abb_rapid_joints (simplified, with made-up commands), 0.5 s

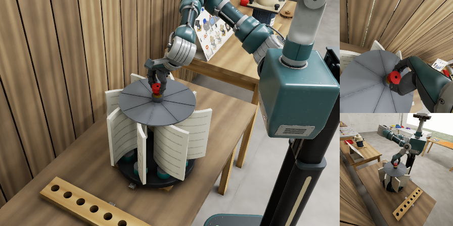R joints 120 39 -112 127 83 -103 138, 442 -139 1072, 0 0 -100, 55 -83 0, 31, tips 15 23 124, 24 68 125, 6 68 125, -10 42 56, -22 42 51. Torso joints 712. Base. Camera 416 863 1801, -2 -76 -64, -100 -1 4
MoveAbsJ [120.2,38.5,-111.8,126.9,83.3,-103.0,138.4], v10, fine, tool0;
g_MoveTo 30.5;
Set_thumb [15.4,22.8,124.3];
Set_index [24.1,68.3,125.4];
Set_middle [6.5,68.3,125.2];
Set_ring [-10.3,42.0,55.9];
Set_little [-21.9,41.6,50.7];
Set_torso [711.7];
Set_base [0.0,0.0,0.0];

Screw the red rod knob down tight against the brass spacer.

MoveAbsJ [120.9,40.8,-112.0,129.4,79.7,-100.2,131.5], v20, fine, tool0;
g_MoveTo 32.2;
Set_thumb [15.7,21.3,124.5];
Set_index [24.0,69.4,125.6];
Set_middle [6.6,69.6,125.3];
Set_ring [-10.5,42.2,55.8];
Set_little [-21.1,40.7,51.1];
Set_base [0.0,0.1,0.0];
